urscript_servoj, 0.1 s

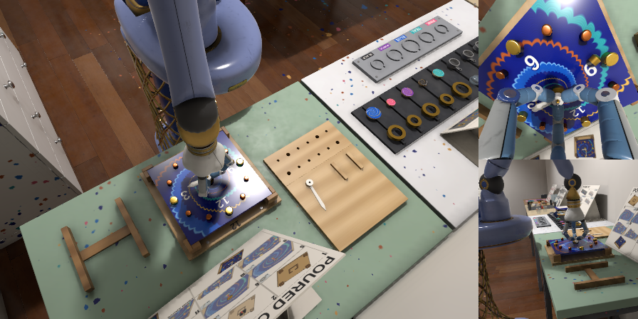R joints 32 34 7 122 -9 25 -39, 408 -166 57, 0 0 -100, 93 37 0, 12, tips 0 -14 132, 12 7 132, -13 7 132. Torso joints 587. Base. Camera 721 -294 715, -41 29 -86, 55 83 1
servoj([0.5526, 0.5910, 0.1231, 2.1222, -0.1598, 0.4377, -0.6872])
rq_move(233)
set_thumb([0.000, -0.014, 0.132])
set_index([0.012, 0.007, 0.132])
set_middle([-0.013, 0.007, 0.132])
set_torso([0.587])
set_base([0.000, 0.000, 0.0000])

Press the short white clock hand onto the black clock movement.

servoj([0.5594, 0.5748, 0.1280, 2.1241, -0.1565, 0.4523, -0.6929])
rq_move(255)
set_thumb([0.000, -0.005, 0.125])
set_index([-0.002, -0.001, 0.121])
set_middle([0.000, -0.001, 0.121])
